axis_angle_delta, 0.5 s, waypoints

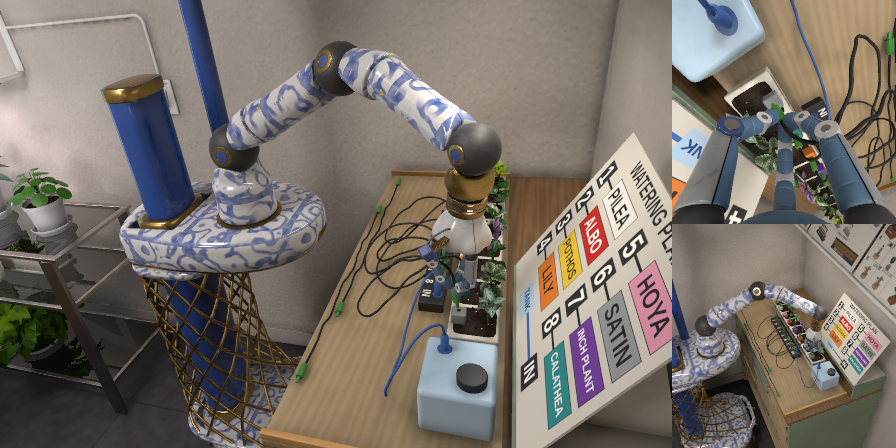R 567 -232 142, -11 6 -99, -49 86 10, 2, tips 0 -15 147, 6 4 146, -4 4 145. Base. Camera 622 -910 661, -31 81 -50, 95 29 -11

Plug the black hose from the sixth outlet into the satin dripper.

position: 0.2 0.3 -0.9; rotation: -0.11 -0.97 0.22 0.1; gripper: 1.6; thumb: 0.0 2.0 -1.1; index: -2.3 -1.4 -1.7; middle: 2.0 -1.3 -1.6
base: 0.0 0.0 0.0
